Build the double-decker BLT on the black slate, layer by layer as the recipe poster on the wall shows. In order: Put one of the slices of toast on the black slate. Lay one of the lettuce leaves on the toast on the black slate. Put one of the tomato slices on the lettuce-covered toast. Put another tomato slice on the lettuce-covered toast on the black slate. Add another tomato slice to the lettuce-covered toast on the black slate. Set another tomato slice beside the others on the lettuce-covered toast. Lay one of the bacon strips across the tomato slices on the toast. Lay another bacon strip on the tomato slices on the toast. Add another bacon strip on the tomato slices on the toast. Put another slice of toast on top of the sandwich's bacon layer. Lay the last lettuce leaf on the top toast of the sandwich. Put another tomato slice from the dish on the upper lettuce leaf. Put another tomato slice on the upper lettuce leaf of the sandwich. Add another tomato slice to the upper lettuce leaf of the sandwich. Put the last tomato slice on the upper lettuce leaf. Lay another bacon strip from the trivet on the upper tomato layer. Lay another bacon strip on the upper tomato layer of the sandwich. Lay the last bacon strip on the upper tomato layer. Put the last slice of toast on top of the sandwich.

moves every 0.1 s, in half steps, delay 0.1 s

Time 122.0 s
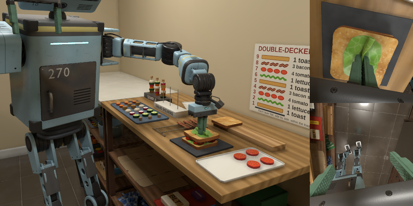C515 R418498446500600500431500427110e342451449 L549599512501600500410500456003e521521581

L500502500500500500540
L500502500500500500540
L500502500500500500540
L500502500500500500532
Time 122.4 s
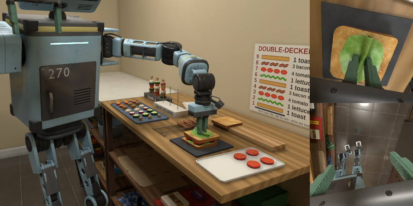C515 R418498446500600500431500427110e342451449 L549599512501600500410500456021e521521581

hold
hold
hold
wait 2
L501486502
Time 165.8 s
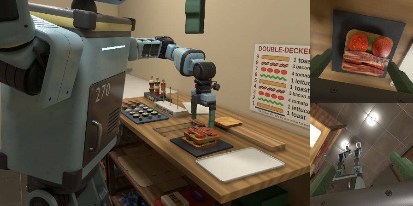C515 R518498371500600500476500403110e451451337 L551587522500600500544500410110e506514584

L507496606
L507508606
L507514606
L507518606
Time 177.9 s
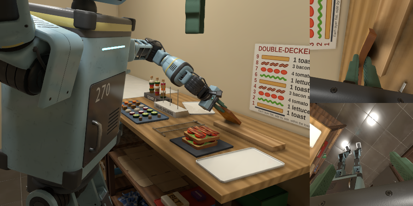C515 R518498372500600500476500403110e450451337 L585585561572561532445579475011e494517590

L499436484499528496500
L492442473499534496500
L485450463499536496500
L480456456499536496500e452506513
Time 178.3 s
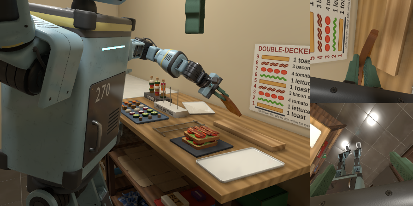C515 R518498372500600500476500403110e451451337 L585570556579560514442580488011e480516594

L477460451499538496500
L473464445499538496500
L468470443499536496500
L467472439499536496500
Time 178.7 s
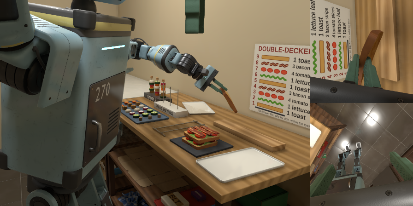C515 R518498372500600500476500403110e450451337 L580562547581558493442582502011e473517595

L464478438501538496500
L464482438499538496500
L462488436499538498500e487500500
L462492436499538498500
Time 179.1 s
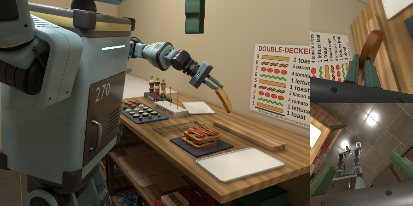C515 R518498372500600500476500403110e450451337 L571556532577555468448583518011e467515596

L462496436499538496500
L463502438499538496500
L464510442499536496500
L465518448499536496500
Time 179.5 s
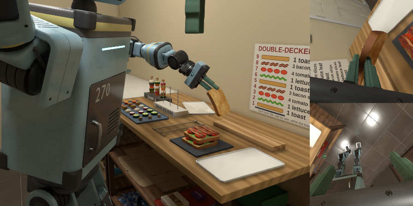C515 R518498372500600500476500403110e450451337 L563556518566553447457585532011e468513596

L469522453499538496500
L473528460499538498500
L478532467499534498500
L482530476499530496500
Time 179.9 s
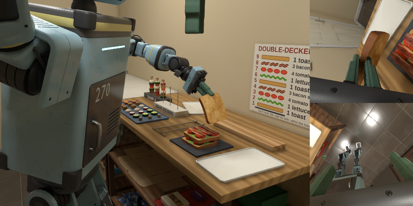C515 R518498372500600500476500403110e451451337 L556562508550551430469586541011e473513595

L488526483499524496500
L493520490499518498500
L494514495500512500500
L498508499
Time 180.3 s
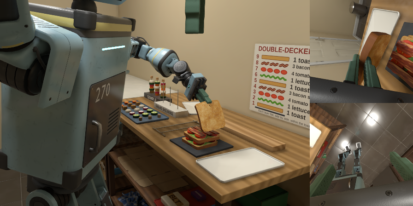C515 R518498372500600500476500403110e451451337 L554567505539550423477586545011e476515595

L498504499500502500500
hold
hold
hold
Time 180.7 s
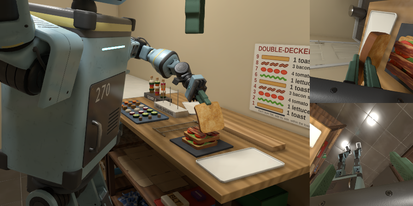C515 R518498372500600500476500403110e450451337 L554568505538550422478587545011e476515595

hold
hold
hold
hold
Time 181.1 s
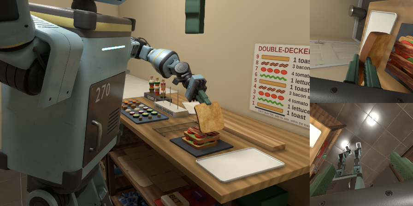C515 R518498372500600500476500403110e451451337 L554568505538550422478586545011e476515595

hold
hold
hold
hold
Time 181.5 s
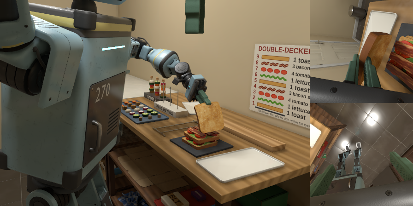C515 R518498372500600500476500403110e451451337 L554568505538550422478586545011e476515595

hold
hold
hold
hold
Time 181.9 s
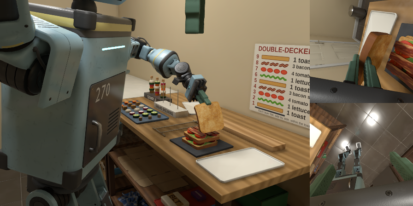C515 R518498372500600500476500403110e451451337 L554568505538550422478586545011e476515595

hold
hold
hold
hold
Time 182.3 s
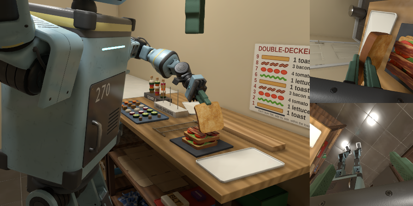C515 R518498372500600500476500403110e451451337 L554568505538550422478586545011e476515595

L494514502500498500500
L489528505502496499500
L482532522507496504500
L477532540515498508500
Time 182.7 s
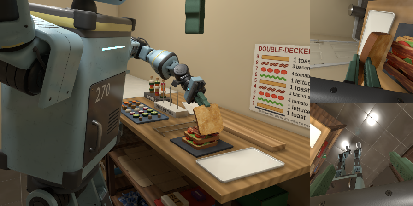C515 R518498372500600500476500403110e451451337 L552572506539551424477586546011e475515595

L473540550520500511500
L474548552522500512500
L477558549524500511500e488498502
L483562541524500511500
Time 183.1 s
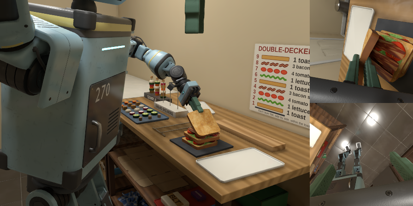C515 R518498372500600500476500403110e450451337 L547580515535563431471577556011e471513595

L488556529520500511500
L491544517516500510503
L498522507
L501502498504500501510
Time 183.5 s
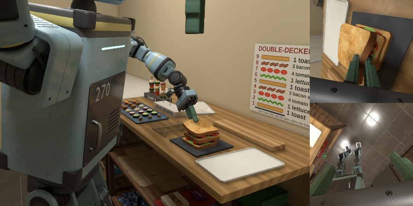C515 R518498372500600500476500403110e450451337 L544592522530576442465565568014e473513595

L501494498502500499500
L499496502
hold
hold
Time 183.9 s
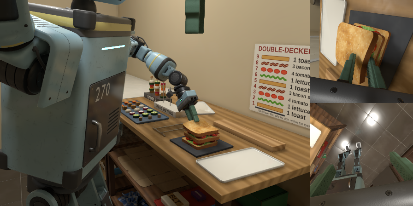C515 R518498372500600500476500403110e450451337 L544591522530576443465564568024e473513595

hold
L489494520
L477482542500500500536
L472456552
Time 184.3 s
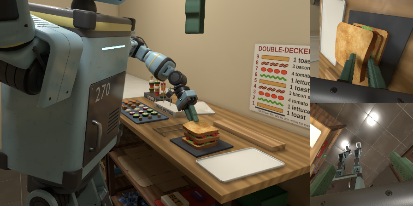C515 R518498372500600500476500403110e450451337 L543591524530577443465564568024e471513595

L471432550
L477418542
L481416535e434496491
L485430527e450500492
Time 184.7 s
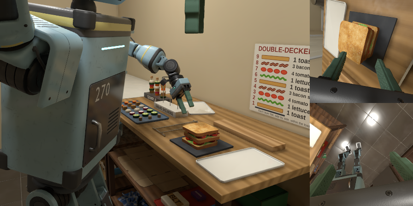C515 R518498372500600500476500403110e451451337 L537575536530576443465565568060e450509595

L489450520e469500495
L495472510e487500498
hold
hold
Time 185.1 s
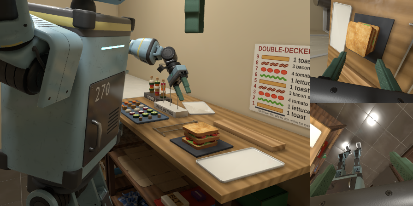C515 R518498372500600500476500403110e450451337 L535566540530576443465565568060e446509594

hold
hold
hold
hold
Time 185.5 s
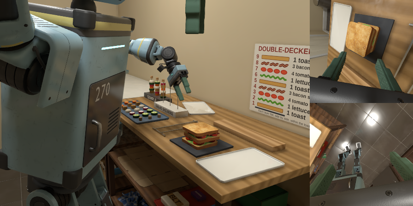C515 R518498372500600500476500403110e450451337 L535566539530576443465565568060e446509594

hold
hold
hold
hold
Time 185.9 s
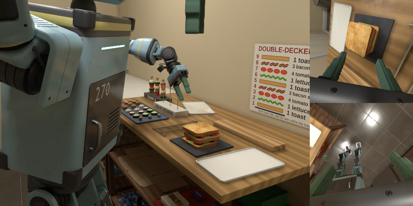C515 R518498372500600500476500403110e450451337 L535566539530576443465565568060e446509594

hold
hold
hold
hold
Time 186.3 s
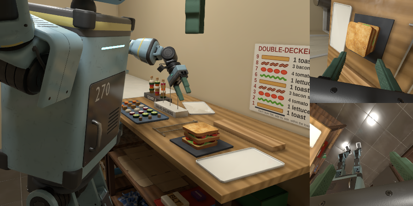C515 R518498372500600500476500403110e450451337 L535566539530576443465565568060e446509594

done
